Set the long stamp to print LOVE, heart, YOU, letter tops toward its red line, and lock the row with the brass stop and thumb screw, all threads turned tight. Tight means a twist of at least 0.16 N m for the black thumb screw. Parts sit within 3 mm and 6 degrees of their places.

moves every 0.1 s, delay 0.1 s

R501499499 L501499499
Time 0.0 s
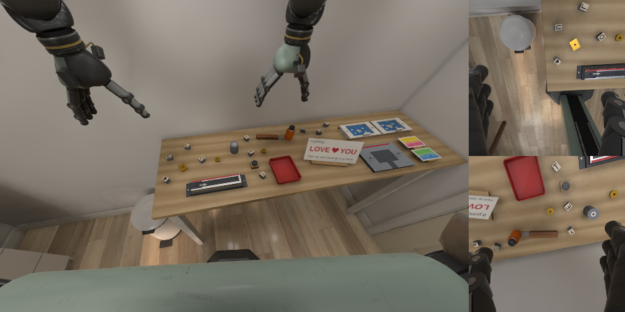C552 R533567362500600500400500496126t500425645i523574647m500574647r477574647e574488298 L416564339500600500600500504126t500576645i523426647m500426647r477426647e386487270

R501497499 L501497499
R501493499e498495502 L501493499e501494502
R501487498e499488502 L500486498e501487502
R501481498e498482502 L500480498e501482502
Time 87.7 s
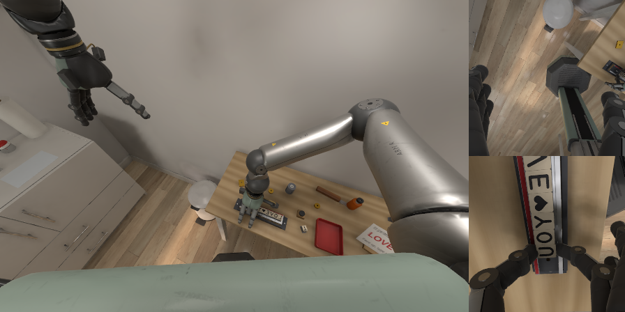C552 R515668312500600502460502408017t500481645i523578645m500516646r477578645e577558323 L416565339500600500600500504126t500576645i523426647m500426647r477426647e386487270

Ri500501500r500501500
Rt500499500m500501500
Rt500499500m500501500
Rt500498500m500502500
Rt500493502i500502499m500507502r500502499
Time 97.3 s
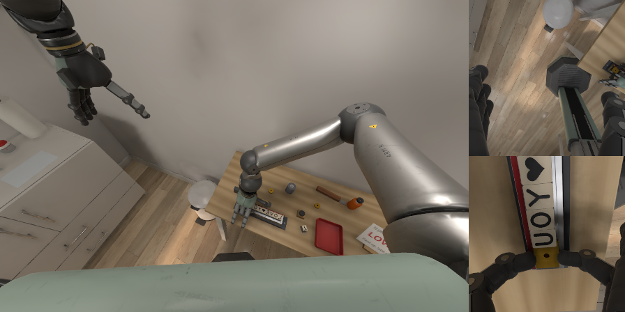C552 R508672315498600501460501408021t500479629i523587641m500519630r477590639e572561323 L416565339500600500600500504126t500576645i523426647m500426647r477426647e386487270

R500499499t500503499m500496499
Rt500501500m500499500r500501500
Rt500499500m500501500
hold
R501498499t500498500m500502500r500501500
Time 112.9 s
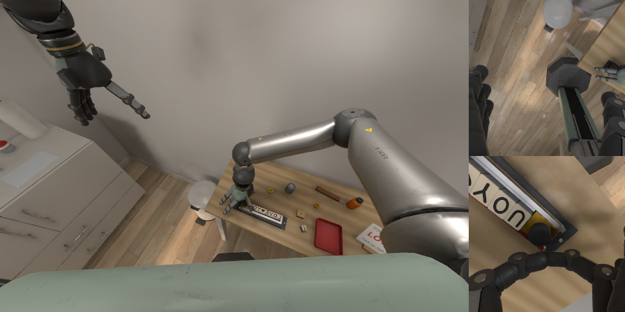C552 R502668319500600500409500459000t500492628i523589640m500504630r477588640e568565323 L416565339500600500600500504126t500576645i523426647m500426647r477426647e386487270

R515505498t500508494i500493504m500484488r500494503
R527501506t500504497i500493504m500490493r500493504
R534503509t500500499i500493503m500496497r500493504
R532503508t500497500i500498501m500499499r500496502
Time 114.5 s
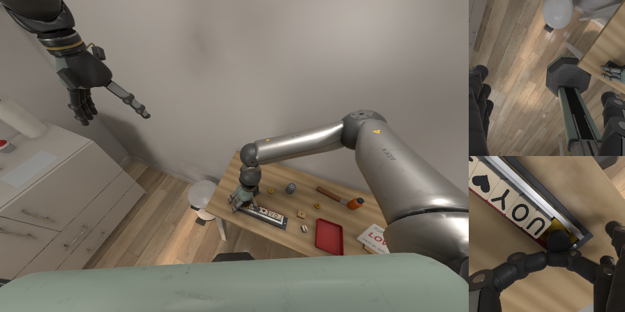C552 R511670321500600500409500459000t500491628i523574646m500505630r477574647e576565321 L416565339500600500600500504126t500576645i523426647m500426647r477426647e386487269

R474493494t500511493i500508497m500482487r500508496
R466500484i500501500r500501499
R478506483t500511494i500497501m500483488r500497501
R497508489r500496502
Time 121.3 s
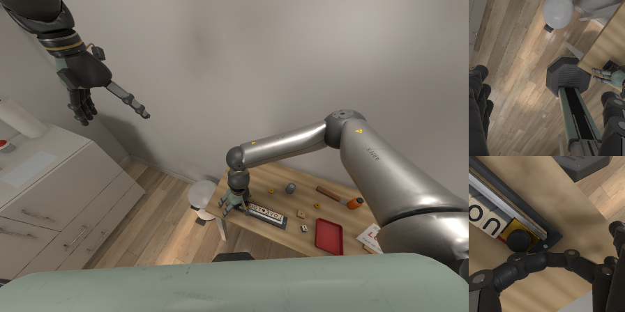C552 R500670316501600500409501458000t500492627i523577645m500503629r477578645e565567324 L416565339500600500600500504126t500576645i523426647m500426647r477426647e387487270

R532502509t500502499i500493503m500494496r500493503
R535504510t500498501i500494502m500499500r500495502
R524501507t500501499i500505498m500493496r500504498
R504492506t500507495i500509496m500485490r500508496
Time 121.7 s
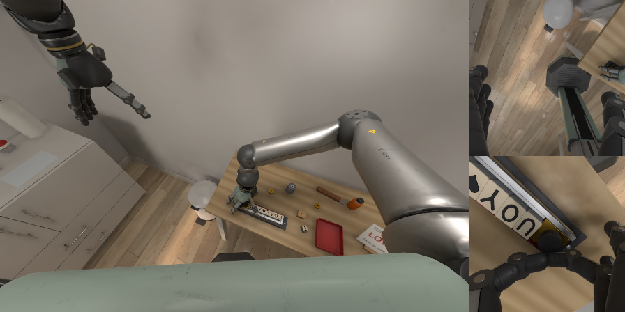C552 R509671320500600500409500458000t500492627i523572648m500505629r477573647e575565322 L416565339500600500600500504126t500576645i523426647m500426647r477426647e387487269

R484490499t500510494i500508497m500482487r500507497
R467496488i500503499m500483488r500503499e469503505
R470504481i500499500r500499500e470505504
R488508485m500483488r500498501e486506501
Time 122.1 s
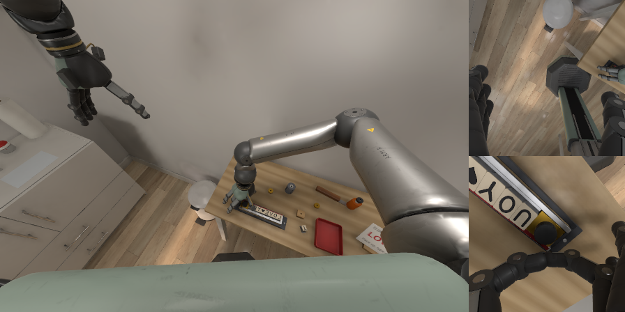C552 R503669319500600500409500458000t500492627i523580644m500504629r477580644e568565323 L416565339500600500600500504126t500576645i523426647m500426647r477426647e386487270

R507507494t500510494e506504499
R522502504t500506496i500494502m500488492r500493503
R531502508t500502499i500493503m500494496
R534504509t500498501i500493503m500499500
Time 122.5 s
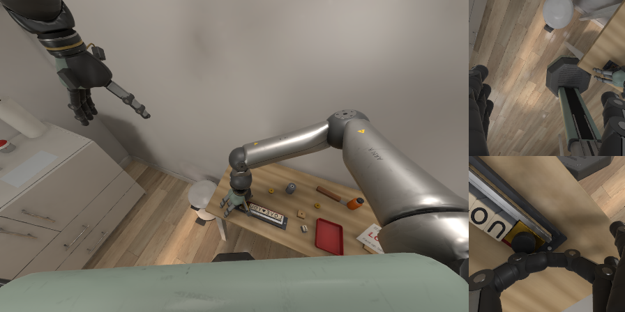C552 R503670317500600501409501458000t500493627i523577645m500504629r477577645e569566323 L416565339500600500600500504126t500576645i523426647m500426647r477426647e387487270

R525501508t500501499i500505498m500493496r500505498
R506493506t500507496i500509496m500485491r500509496
R485490499t500510494i500508497m500482487r500507497
R467494489i500503499m500483488r500502499
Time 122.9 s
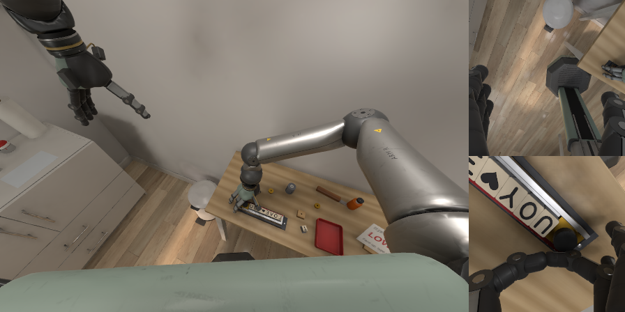C552 R510670321500600500409500458000t500492627i523576646m500504629r477577646e575564322 L416565339500600500600500504126t500576645i523426647m500426647r477426647e386487269

R468500485i500499500
R484501492i500498501m500483488
Rt500510494r500499501
Rt500506496i500493503m500488492r500493503
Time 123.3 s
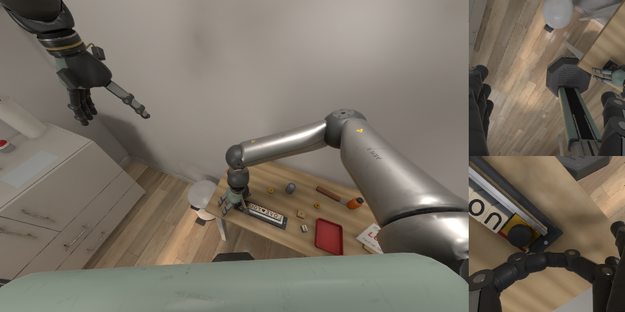C552 R499669317501600500409501458000t500492627i523578645m500504629r477579645e565566324 L416565339500600500600500504126t500576645i523426647m500426647r477426647e387487270

Rt500502499m500494497
Rt500498501m500499500r500495502
R500499499500498500500t500498501i500501499m500501500r500501499
R502496498500491500500t500495501i500510496m500505500r500509496
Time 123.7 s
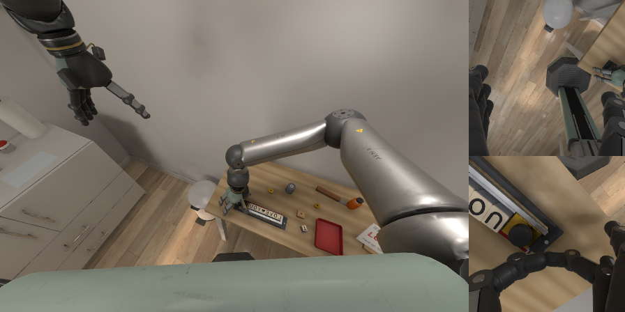C552 R499669317500600500409500458000t500491627i523573647m500504630r477573647e565566324 L416565339500600500600500504126t500576645i523426647m500426647r477426647e386487270

R505494498500483500500t500489501i500518491m500514501r500520489
R508496497500473500500t500485501i500526485m500518501r500521488e504487502
R510499496500464500500m500516501r500520487
R510500496500461500500t500492501i500513490m500509500r500514490
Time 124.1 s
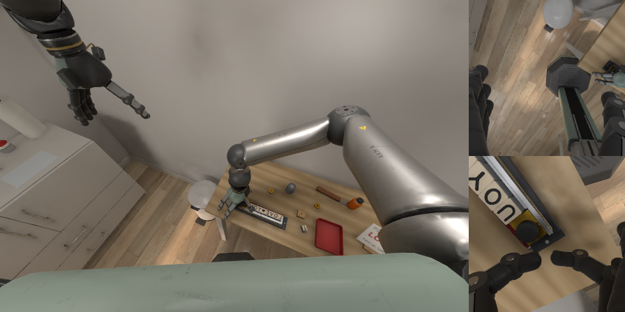C552 R501667317500600500423500436014t500483628i523589640m500515631r477589639e566562324 L416565339500600500600500504126t500576645i523426647m500426647r477426647e386487270

R510500496500460500500t500496500i500506495
R510500496500459500500t500499500m500500499
R510500496500461500500m500499500e505488501
R509500497500467500500
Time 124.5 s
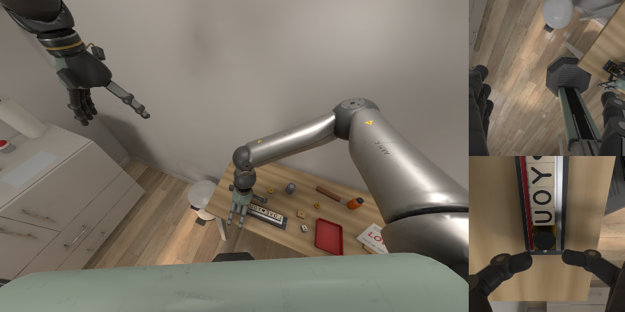C552 R505668315500600500473500404031t500475628i523600631m500524631r477602630e568558324 L416565339500600500600500504126t500576645i523426647m500426647r477426647e386487270

R507502497500474500500
R505506498500485500500t500501501m500499500
R503509499500494500500
R501507499t500501500
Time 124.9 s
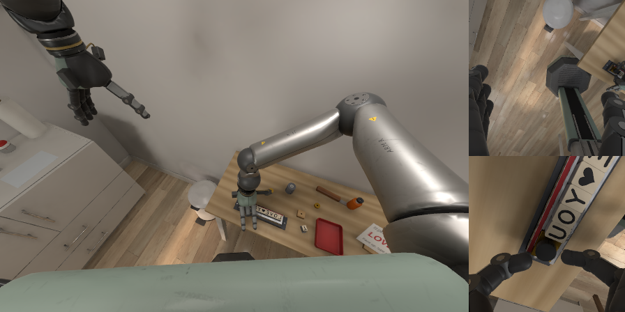C552 R508669315500600500512500401029t500475629i523602629m500523631r477603629e569556325 L416565339500600500600500504126t500576645i523426647m500426647r477426647e386487270

hold
R501499499500500500500
R501499499
Rt500501500m500498500
R500500499t500505500m500494500
R500500498t500508500m500491500
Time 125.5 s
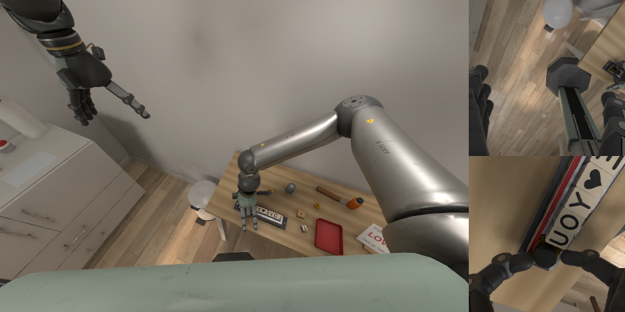C552 R508671315500600500514500401028t500476629i523602629m500522631r477603629e568557324 L416565339500600500600500504126t500576645i523426647m500426647r477426647e386487270

Rt500511500m500495500
Rt500498500m500495500
Rt500503497i500499501m500491495r500499501
Rt500508494i500496503m500482489r500496503
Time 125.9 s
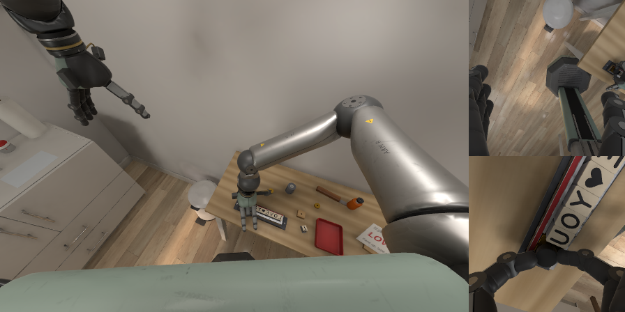C552 R508671314500600500514500401019t500480630i523602629m500517632r477603629e568557324 L416565339500600500600500504126t500576645i523426647m500426647r477426647e386487269

Rt500514491i500493506m500477484r500493506
R501499499500503500500i500493506m500479486r500493505
R501499499500515500500t500516491i500494505m500477485r500494505
R500499499500527500500t500515492i500494505r500494505
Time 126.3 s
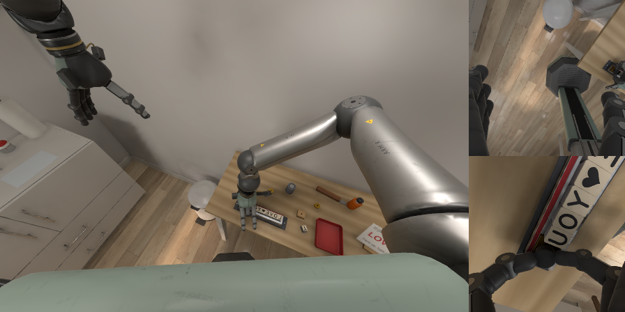C552 R508671314500600500509500400017t500480629i523596635m500515630r477596635e568557324 L416565339500600500600500504126t500576645i523426647m500426647r477426647e386487270

R500499499500533500500i500494504r500493504
R500499499500534500500r500494504e504506499
R500500499501534500500i500497502r500495503
R500500499501534500500i500495503r500493504
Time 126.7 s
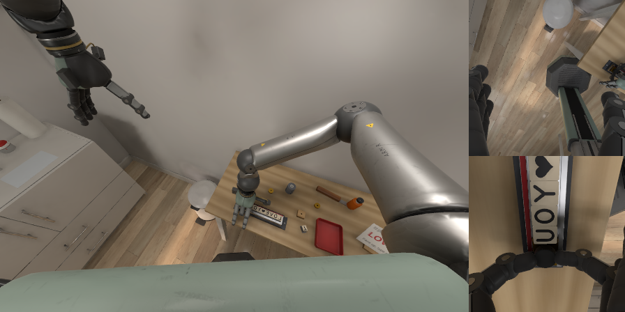C552 R508671314500600500461500408017t500480629i523589639m500515631r477589640e570561324 L416565339500600500600500504126t500576645i523426647m500426647r477426647e386487270

R500500499500534501500
R501500499500531501500
R501500499500520500500i500497501r500497502
hold
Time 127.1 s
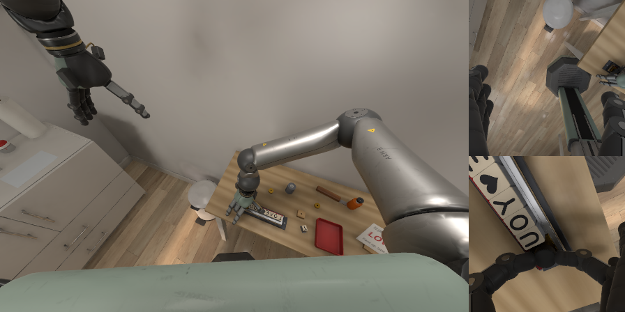C552 R507671315500600500424500435017t500480629i523585642m500515631r477582643e572565323 L416564339500600500600500504126t500576645i523426647m500426647r477426647e386487270

Ri500497501r500498501
Ri500496502r500500499
Rt500512494m500482490r500501499
Rt500504498i500500501m500493497r500501500
Rt500499500i500503499m500500501
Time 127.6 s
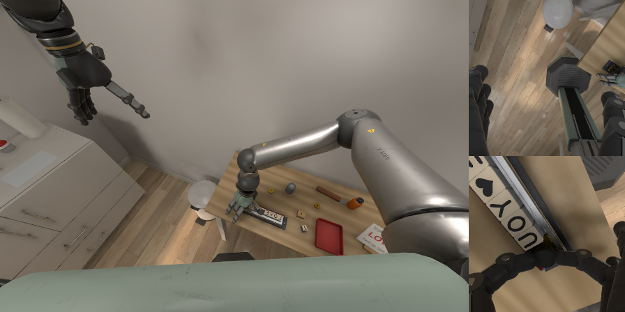C552 R507671315500600499423500437017t500480629i523580644m500515631r477581644e572565323 L416565339500600500600500504126t500576645i523426647m500426647r477426647e386487270

Rm500501500
Rt500499500i500501499
Rt500499500m500501500
Rt500497500m500503500
Rt500496500m500504500
hold
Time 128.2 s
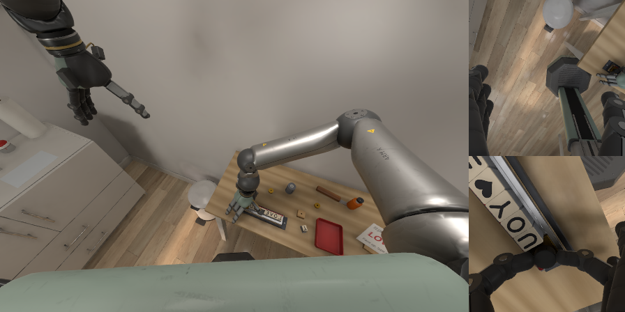C552 R508671315500600499422500437022t500478629i523583643m500517631r477581644e572565323 L416564339500600500600500504126t500576645i523426647m500426647r477426647e386487270

R500499499t500499500m500503500
R500499499501498500500t500501500
R501499499501486500500i500501499r500501499e497495501
R501499499500473500500t500502500i500510494r500509494
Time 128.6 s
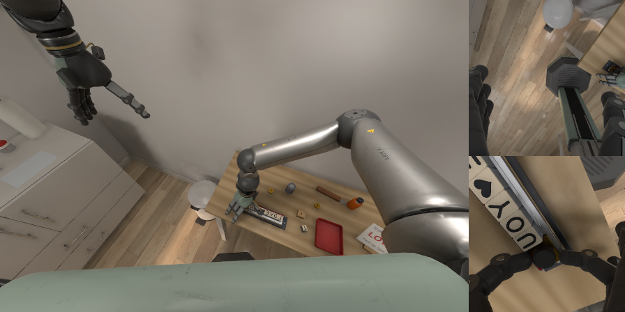C552 R507671314500600500423500436028t500475629i523583643m500521631r477581644e572565323 L416564339500600500600500504126t500576645i523426647m500426647r477426647e386487270

R501499499500465500500i500513491r500514491
R502500499500461500500i500513491e495488503
R501499499500462500500i500511492r500512491
R501499499500468500500r500508493
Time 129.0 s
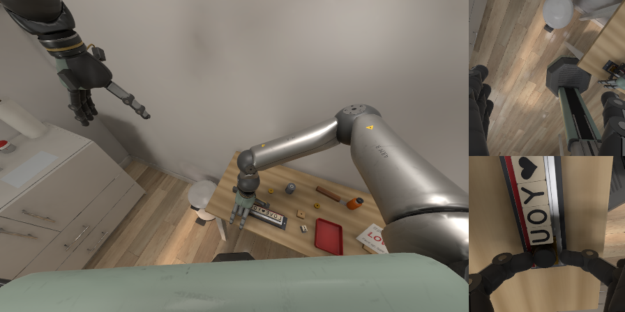C552 R508672314500600500463500407026t500477629i523594636m500521631r477593637e570561324 L416565339500600500600500504126t500576645i523426647m500426647r477426647e386487270

R501499499500481500500r500506495
Ri500501499r500504497
hold
Ri500501499r500501499
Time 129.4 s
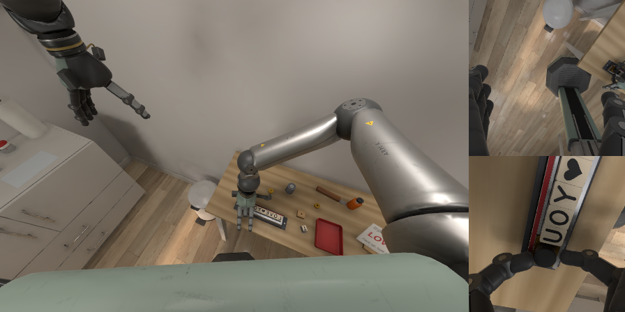C552 R508671314500600500493500400026t500477629i523601630m500521631r477601630e569559324 L416565339500600500600500504126t500576645i523426647m500426647r477426647e386487270

Rt500502500m500498500r500501499
Rt500505500m500494500
R501499499500501500500t500508500m500491500
Rt500499500m500495500
